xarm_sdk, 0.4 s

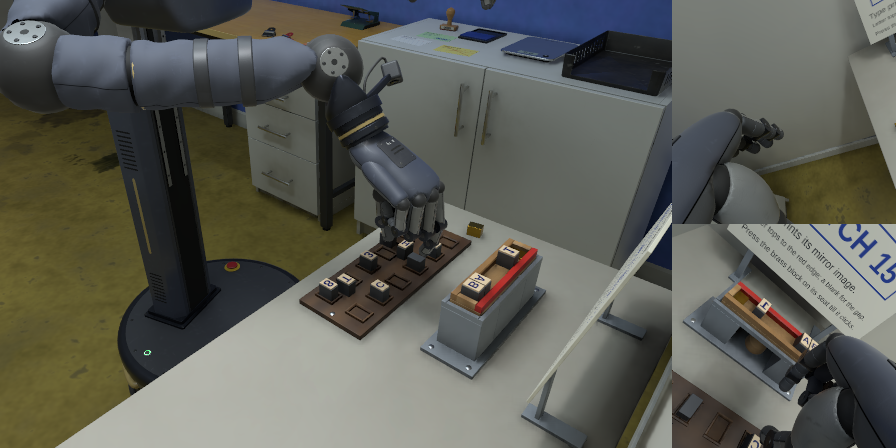R 604 -355 101, 1 0 -100, 97 -24 1, 22, tips 15 21 124, 15 73 126, 6 43 74, -10 41 64, -21 38 59. L 545 4 315, 0 0 -100, -100 0 0, 96, tips 15 12 123, 21 -106 124, 4 -106 125, -13 -107 122, -28 -104 102. Base. Camera 748 -896 481, -34 77 -54, 91 40 0
right.set_servo_cartesian([604.0, -354.8, 101.1, 179.6, 0.0, 76.2])
right.set_gripper_position(193)
right.move_thumb(14.9, 21.3, 124.1)
right.move_index(14.9, 72.8, 125.5)
right.move_middle(6.5, 43.4, 73.8)
right.move_ring(-9.8, 40.7, 63.9)
right.move_little(-21.5, 38.3, 58.6)
left.set_servo_cartesian([544.7, 3.9, 315.3, 179.8, 0.0, -89.9])
left.set_gripper_position(850)
left.move_thumb(15.1, 12.0, 123.1)
left.move_index(21.1, -105.7, 124.2)
left.move_middle(4.0, -106.2, 125.3)
left.move_ring(-12.5, -106.9, 121.6)
left.move_little(-28.1, -104.4, 102.2)
base.move(0.0, 0.0, 0.0)

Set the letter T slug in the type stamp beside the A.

right.set_servo_cartesian([538.5, -373.5, 60.2, 180.1, -0.1, 73.8])
right.set_gripper_position(195)
right.move_thumb(15.5, 20.4, 124.6)
right.move_index(15.2, 73.0, 125.7)
right.move_middle(6.4, 43.5, 74.1)
right.move_ring(-9.8, 40.7, 65.2)
right.move_little(-21.3, 38.8, 59.1)
left.set_servo_cartesian([544.8, 3.8, 315.2, 179.9, 0.0, -89.9])
